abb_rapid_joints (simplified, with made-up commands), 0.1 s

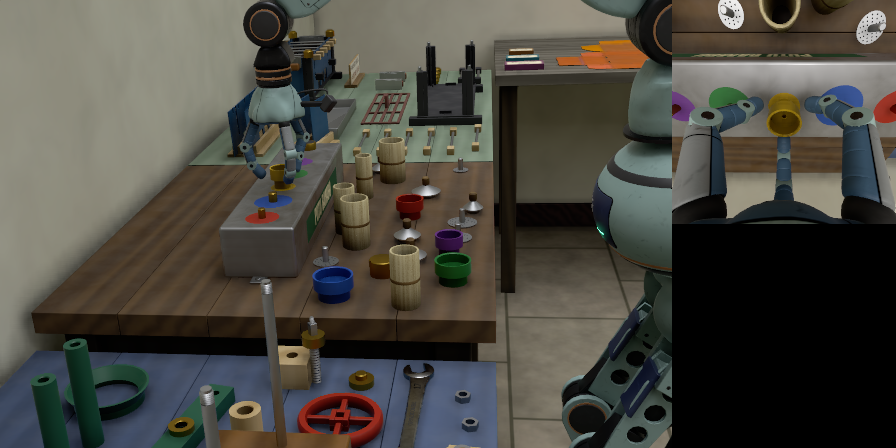R joints -3 46 72 -1 55 -57, 605 34 915, 0 0 -100, 50 87 0, 54, tips 0 -35 146, 30 17 146, -31 18 146. Torso joints 288. Base. Camera 252 1434 1352, 17 -92 -35, -98 -16 -6
MoveAbsJ [-3.2,45.7,71.8,-0.7,55.3,-56.6], v10, fine, tool0;
g_MoveTo 54.2;
Set_thumb [0.0,-34.8,146.3];
Set_index [30.4,17.3,146.4];
Set_middle [-30.8,17.6,146.5];
Set_torso [287.7];
Set_base [0.0,0.0,0.0];

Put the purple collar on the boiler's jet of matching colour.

MoveAbsJ [-3.2,45.1,71.7,-0.7,55.9,-56.6], v30, fine, tool0;
g_MoveTo 55.7;
Set_thumb [0.0,-35.2,146.8];
Set_index [31.0,17.3,146.9];
Set_middle [-31.4,18.2,147.0];
